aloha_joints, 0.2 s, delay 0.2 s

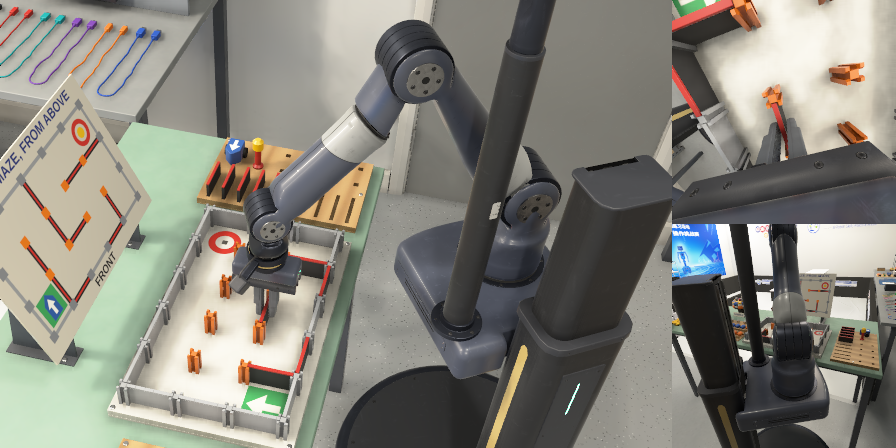R joints -86 45 91 1 44 -63, 93 450 40, -1 0 -100, 53 85 0, 12. Torso joints 507. Base. Camera -840 743 1168, 67 -30 -68, -35 -94 7
[-1.494, 0.784, 1.585, 0.009, 0.770, -1.092, 0.11, 0.507, 0.000, 0.000, 0.000]

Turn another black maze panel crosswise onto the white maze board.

[-1.495, 0.770, 1.583, 0.010, 0.784, -1.092, 0.18, 0.507, 0.000, 0.000, 0.000]
